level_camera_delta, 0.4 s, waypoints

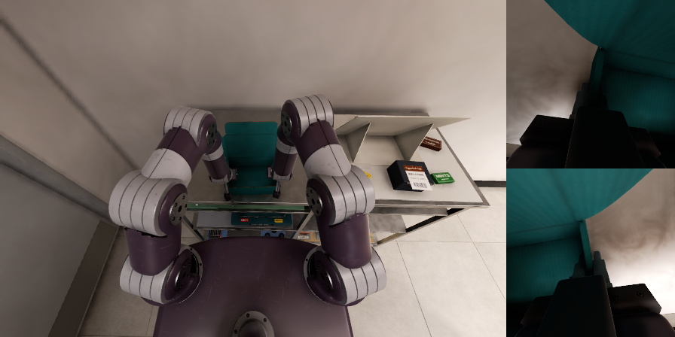R 106 747 466, 5 86 51, 100 -7 2, 15. L -115 761 461, -2 87 50, 100 0 2, 13. Base. Head 0 57. Camera 783, 0 84 55, 100 0 0

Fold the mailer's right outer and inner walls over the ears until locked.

R500511501500500500494 L501504500501501500494 B500500500
